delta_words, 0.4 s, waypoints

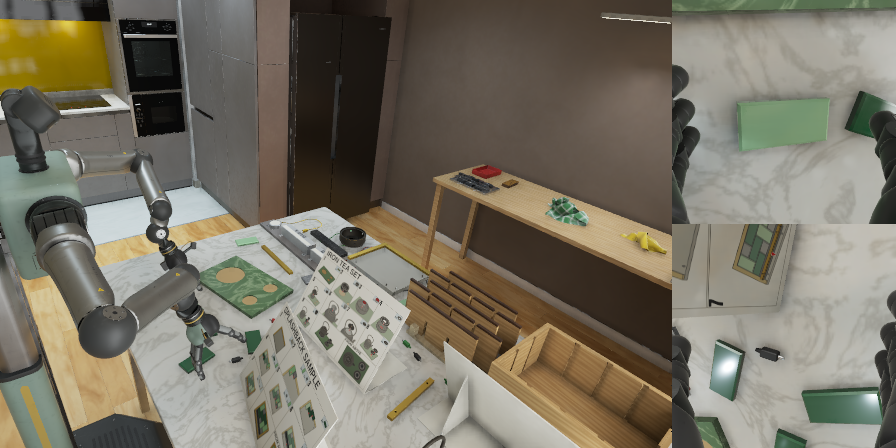R -273 950 918, 40 91 3, -74 35 -58, 126, tips 0 -75 145, 23 74 147, 0 74 147, -23 74 147. L -479 995 1313, 43 90 0, 63 -30 -72, 121, tips 0 70 145, 23 -69 147, 0 -69 147, -23 -69 147. Base. Camera 1080, 3 47 88, 100 -7 0

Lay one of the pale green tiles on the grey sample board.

R near 1t500500500i500500500m500500500r500500500 L right 10 down 42 near 29 tipleft 25 open 1t500500500i500499500m500499500r500499500 B500500500
